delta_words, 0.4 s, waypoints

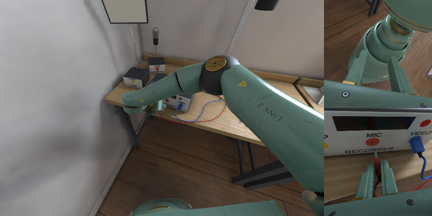R 3 428 400, 53 67 52, 84 -34 -42, 11. L -322 448 -110, 80 59 15, 28 -14 -95, 36. Base. Head -5 48. Camera 479, 0 74 67, 100 0 0

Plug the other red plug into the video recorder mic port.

R right 3 up 3 away 13 ccw 1 close 11 L right 0
